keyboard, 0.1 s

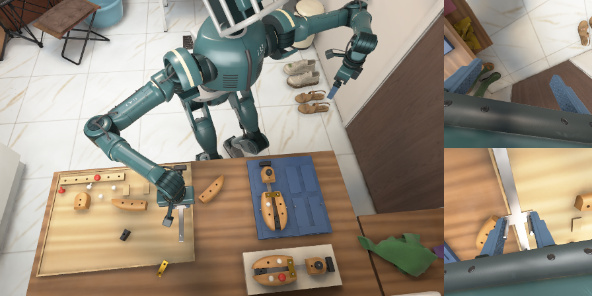R -129 866 234, 0 100 0, -100 0 -9, 40. L 469 775 687, -1 100 1, 59 0 81, 110. Base. Camera 1756, 1 89 46, 100 -2 0

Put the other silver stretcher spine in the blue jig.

R> d28 w3 x40
